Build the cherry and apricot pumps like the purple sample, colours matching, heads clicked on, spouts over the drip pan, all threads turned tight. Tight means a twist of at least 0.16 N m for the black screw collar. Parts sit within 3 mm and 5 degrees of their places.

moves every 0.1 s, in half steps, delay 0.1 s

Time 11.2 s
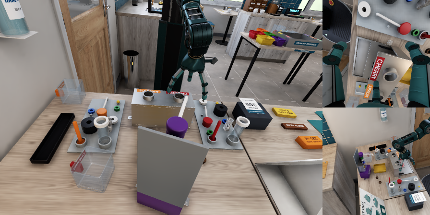C538 R537589396500600500477500403148t500416653i573542653m427542653e528508441

hold
R495498492497488506500t500506500i495497500m505497500
R490496483492472517500t500512500i490494500m510494500
R490492479490456521500t500511500i490494500m510494500
R492492483494450519500t500509500i491495500m509495500
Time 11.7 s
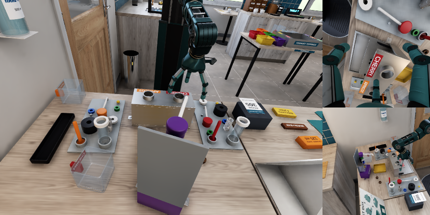C538 R536589394493600496490495401134t500425653i565538653m435538653e530507440

R496492486498446516500t500506500i497498500m503498500
R499492490501444512500t500505500i497498500m503498500
R501492494505444510500t500499501i493496501m507496501
R504492498509446507500t500515502i471483499m529483499
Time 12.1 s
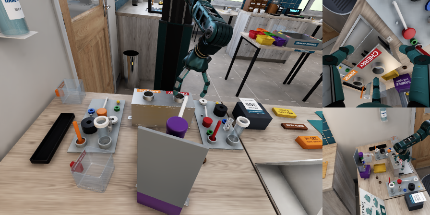C538 R535587391486599491529495405120t500433653i559534653m441534653e535506440

R508492501510446503500t500501499i499500499m501500499
R508494503514446500500t500513499i489493499m511493499
R509494507516446500500t500493498i514508499m486508499
R511492505516446498500
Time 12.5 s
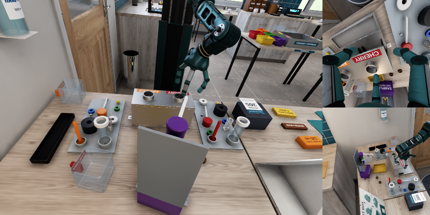C538 R536586391487599494564504423093t500442653i546527653m454527653e539507441

R511492509515446494500
R513492509515446492500
R513490511515446488500
R513488511512448485500
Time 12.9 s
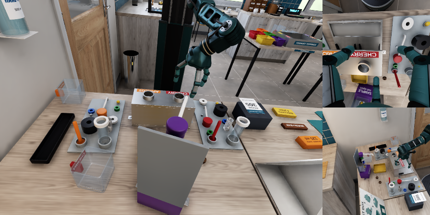C538 R539584393492600501588507454115t500434652i557533653m443533653e541511445

R513486511508448481500
R515482508503450475500
R513478507495452474500
R513472505489456473500
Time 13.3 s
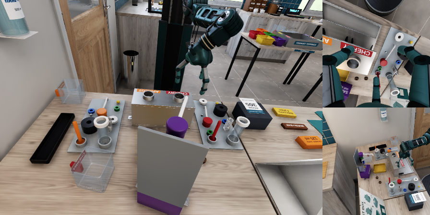C538 R542580395506600505599494489115t500433652i557533652m443533652e539520452

R509476505490468479500
hold
R500498500498496498500
hold
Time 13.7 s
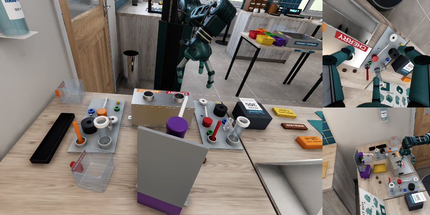C538 R544577396517599502598483508115t500433652i557533652m443533652e535526459

R502500498500500500500
hold
hold
B501500496
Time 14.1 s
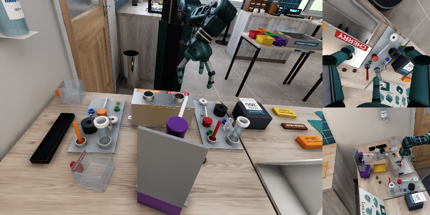C538 R544577395517599501598483508115t500433652i557533652m443533652e535526459

B504500485
B508500470
R496500498 B512500454
B515499442
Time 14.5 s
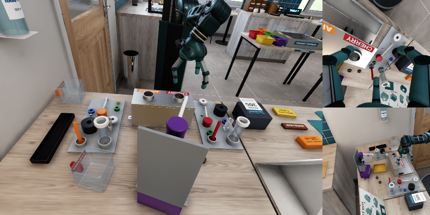C538 R537577393517599500599483503115t500433652i557533652m443533652e532526457

R494502499 B518499432
B519499427
B520499424
B520499424
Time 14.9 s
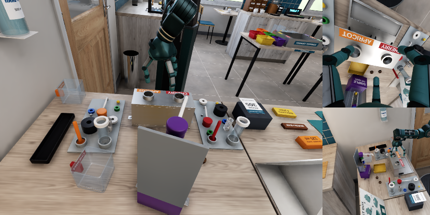C538 R507577386517599497597483483115t500433652i557533652m443533652e516526451

B519499427
R498500500 B517499434
B515499443
B512499456
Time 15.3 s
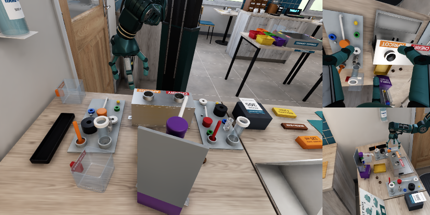C538 R473577386516598494591483462115t500433652i557533652m443533652e494526447

R504498500 B508500471
B504500487
R506498499 B505500499
B513500507
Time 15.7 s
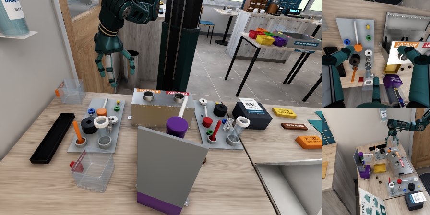C538 R464577387516598493589483457115t500433652i557533652m443533652e489526447

R502500500 B525500513
B537500518
B548501522
B556501526
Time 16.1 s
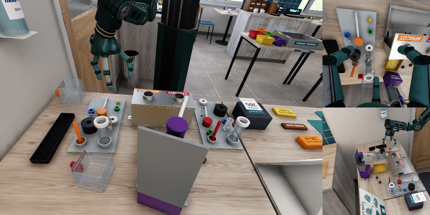C538 R461576375516599493591483462115t500433652i557533652m443533652e483526435

B562501528
R502500498 B566501529
B569502532
B569502533
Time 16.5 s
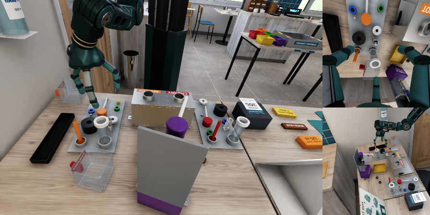C538 R456577353516599494593483468115t500433652i557533652m443533652e474526419

R500502498 B567502531
B563502527
B557501525
B549501521
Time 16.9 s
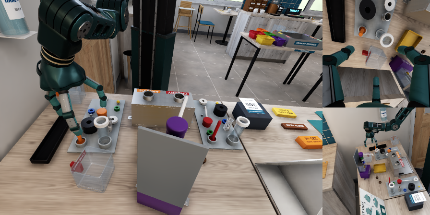C538 R452577328517599496596483477115t500433652i557533652m443533652e465526394

B539501518
R500496504 B528501514
B517500507
hold
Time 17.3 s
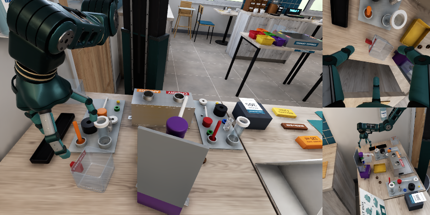C538 R451577313517599497597483481115t500433652i557533652m443533652e460526379

hold
hold
hold
R500502500
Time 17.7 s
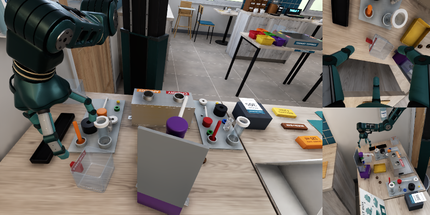C538 R451576314517599497597483481115t500433652i557533652m443533652e459526377

hold
hold
hold
hold
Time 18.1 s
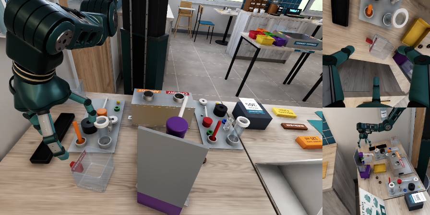C538 R450577313517599497597483481115t500433652i557533652m443533652e459526377

R500502502
R500514500e500514500
R500532498e500532500
R500542498e500544500
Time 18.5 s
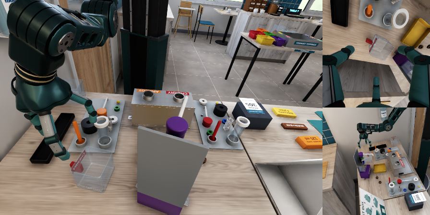C538 R451579314517599497597483481115t500433652i557533652m443533652e459527377

R500538500e500542500
R500526500e500530500
hold
hold
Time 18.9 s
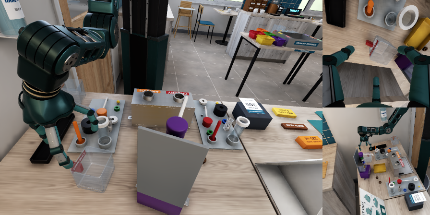C538 R451586313517599497597483481115t500433652i557533652m443533652e459535377

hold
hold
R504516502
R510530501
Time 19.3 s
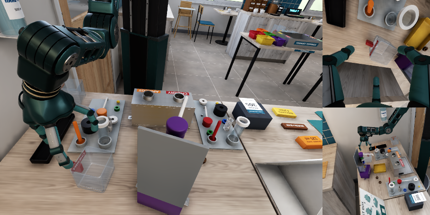C538 R451586313517599497597483481115t500433652i557533652m443533652e459535377

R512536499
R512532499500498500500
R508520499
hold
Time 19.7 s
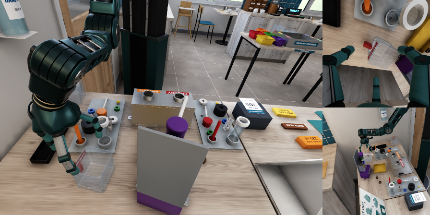C538 R453593313517599497597483482115t500433652i557533652m443533652e460536378

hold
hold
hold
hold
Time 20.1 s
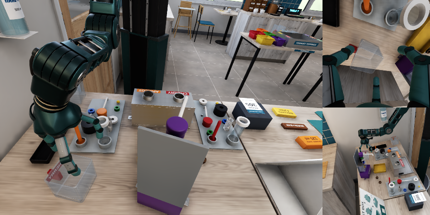C538 R453593313517599497597483482115t500433652i557533652m443533652e460536378

hold
hold
R481490490496502500500
R459482478492502501500
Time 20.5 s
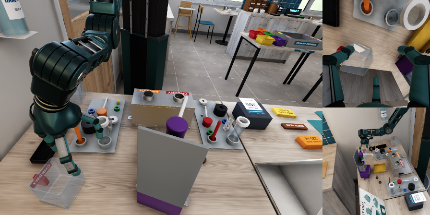C538 R453593313517599497597483482115t500433652i557533652m443533652e460536378

R434488465488502501500
R419504457486502502500
R425512460486502504500
R444512470490502503500
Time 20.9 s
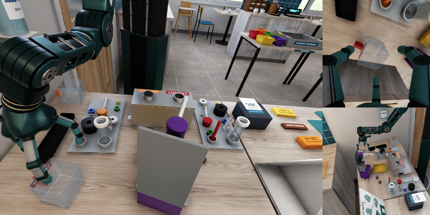C538 R439592306516598488597482482115t500433652i557533652m443533652e455533375

R472508485494502503500
R491502495
R500500500
hold
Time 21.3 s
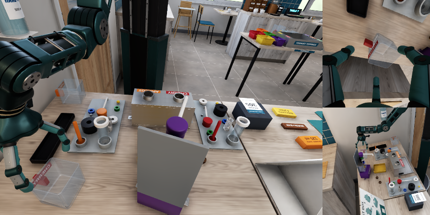C538 R433593302514598485597483482115t500433652i557533652m443533652e452532373

R500502500
R500516500
R500534500
R500554498500498500500
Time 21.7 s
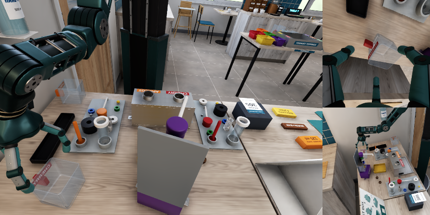C538 R433595302514598485597483482115t500433652i557533652m443533652e452532373

R500568498
R500570500
R500558500
R498532500
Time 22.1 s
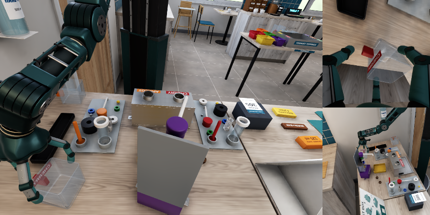C538 R434610302515598485597483483115t500433652i557533652m443533652e451528369

R498510500
hold
hold
hold
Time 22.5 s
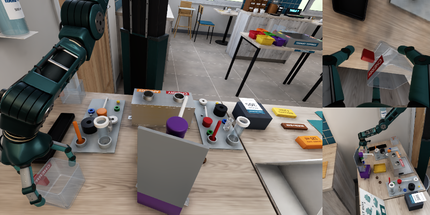C538 R433611302514598485597483483115t500433652i557533652m443533652e451527369

Rt500507500i498499500m502499500
Rt500512500i493496500m507496500
Rt500514500i490494500m510494500
Rt500508500i490494500m510494500
Ri490494500m499500500
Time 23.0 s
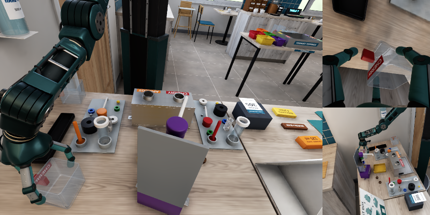C538 R433611302514598485597483483100t500444652i551530652m448530652e451527369

Rt500502500i501500500
Rt500504500m499501500
Rt500507500
Rt500504500
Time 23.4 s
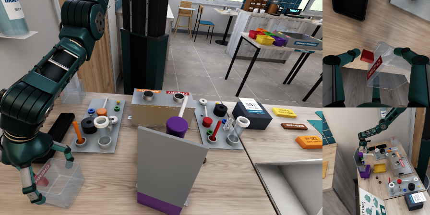C538 R433611302514598485597483483096t500449652i549529653m447531652e451527369

Rt500505500
Rt500502500i496498500m504498500
Rt500507499i489493500m511493500
Rt500512497i482490498m518490499
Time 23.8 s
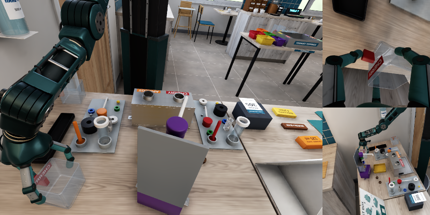C538 R433611302514598485597483483092t500454653i549529652m448530652e451527369

Rt500513497i482489498m518489499
R500496500
R500480500
R500460500
R500442500
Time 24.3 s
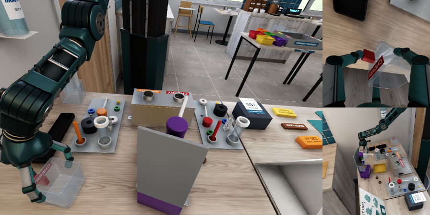C538 R433610302514598485597483482088t500456652i548528652m450529653e451528369

R500434500
R502454500
hold
hold
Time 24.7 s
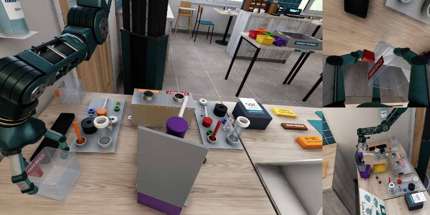C538 R433598302514598485597483482088t500456652i548528652m450529653e452531373

R498502500
hold
hold
R500498500
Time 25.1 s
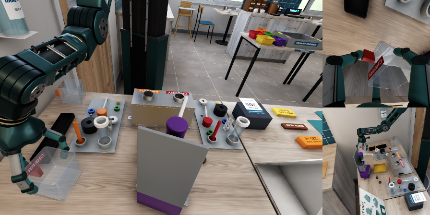C538 R433599302514598485597483483088t500456652i548528652m450529653e452531373

R500488500e500488500
R500474500e500474500
R500466500e500464500
R500470502e500468500
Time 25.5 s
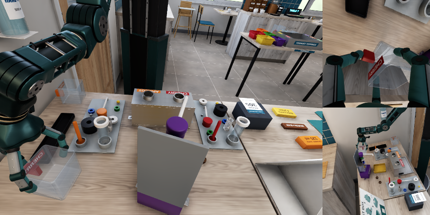C538 R433596302514598485597483483088t500456652i548528652m450529653e452529373

hold
R500494500
hold
hold
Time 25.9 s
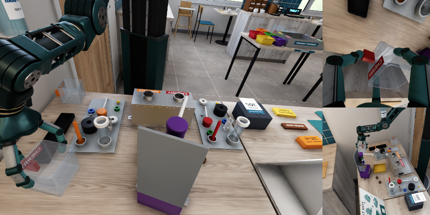C538 R433593303514598485597483483088t500456652i548528652m450529653e452525373

hold
R517480506490514499500
R538462514480526500500
R568458529472534499500
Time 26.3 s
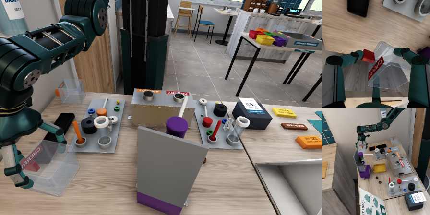C538 R434591302514597482596483480088t500456652i548528652m450529653e452526374

R587460543467538496500
R595466556467540492500
R593472562466540486500
R592478568468538479500
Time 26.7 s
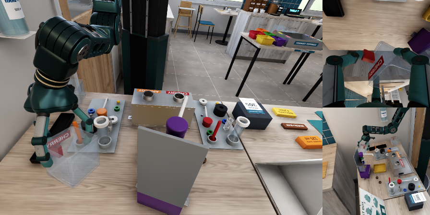C538 R450583310508591458588474460088t500456652i548528652m450529653e460538392

R588482573469538475500
R585484577472536469500
R583486579474534465500
R579486582478530460500t500511498i483489498m517489498
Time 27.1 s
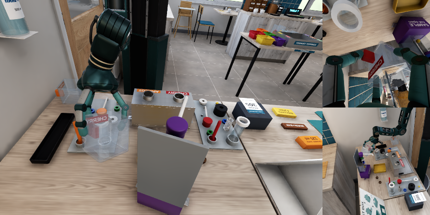C538 R469578324507578437568451446088t500456652i548528652m450529653e463545412

R576488586481528458500
R572490589489524457500i483489498m517489498
R570490589499522456500i483489498m517489498
R568490589509520457500i483489498m517489498
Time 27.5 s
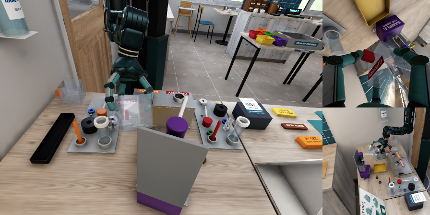C538 R485576341512566426539428443088t500456652i548528652m450529652e459546431

R566492591516518460500i483489498m517489498
R565492593518514462500i483489498m517489498
R563492596520510464500i483489498m517489498
R559494596523508467500i483489498m517489498
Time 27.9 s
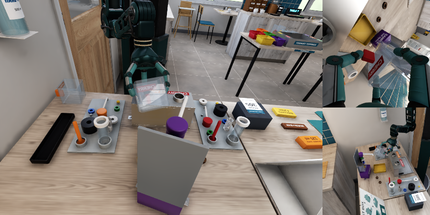C538 R498574360520568429510427433088t500456652i548528652m450529652e452546440

R557494596527506469500i483489498m517489498
R555496599529502475500i483489498m516489498
R553496599532500480500i483489498m516489499
R553496599535498486500i483489498m517489499
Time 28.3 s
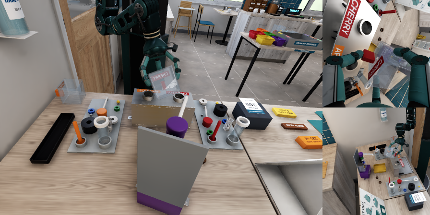C538 R510573381531574440492440421088t500456652i548528652m450529652e445544443

R551498601535496490500i483489498m517489499
R550500603534494494500i483489498m517488499
R546502604532494500500i483489498m517488499
R543508602533498510500i483489498m517488499
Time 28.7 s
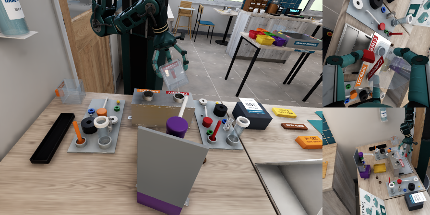C538 R520572403537584459490460409088t500456652i548528652m450529652e443544438

R540520592531500523500t500510498i483489498m517488498
R528556557522502532500i483489498m517488498
R517592522512502539500i483489498m517488498
R508610501509500543500i483489498m516488499
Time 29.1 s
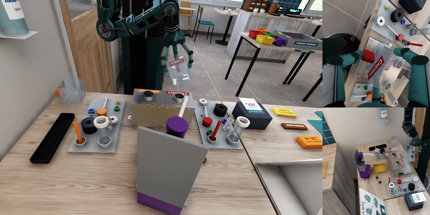C538 R527578421524594477494478403088t500456652i548528652m450529652e453546431

R508606499507498544500i483489498m516488499
R506588499506500538500i483489498m516488499
R504566500503500528500i483489498m516488499
R502536500502500514500i483489498m516488499
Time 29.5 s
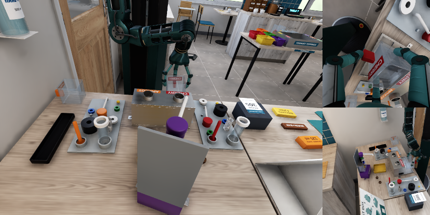C538 R527600421494598482500482402088t500456652i548528652m450529652e466546428

Ri483489498m516488499
Ri483489498m516488499
Ri483489498m516488499
R500500498500500500500i483489498m516488499
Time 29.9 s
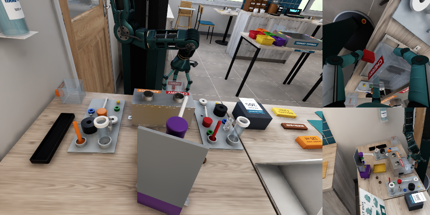C538 R527604421488598482501482402088t500456652i548528652m450529652e469546427

R502510496i483489498m516488499
R503518490500502502500i483489498m516488499
R501516476i483489498m516488499
R500506464i483489498m516488499
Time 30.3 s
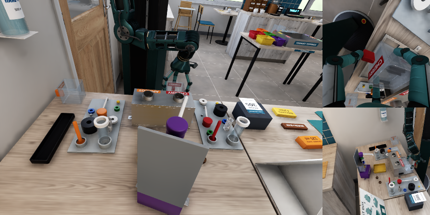C538 R527607420487598483500483401088t500456652i548528652m450529652e471546427

R499502458i484489498m516488499
R501500456i484489498m516488499
R502502460i484489498m516488499
R500504468i484489498m516488499
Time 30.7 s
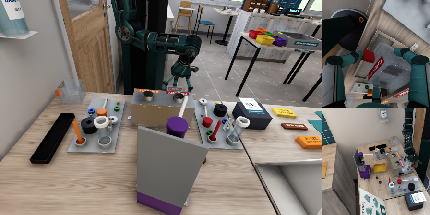C538 R527608412487598483500483401088t500456652i548528652m450529652e472545425

R500502480i484488498m516488499
Ri484488498m516488499
Ri484488498m516488499
Ri484488498m516488499
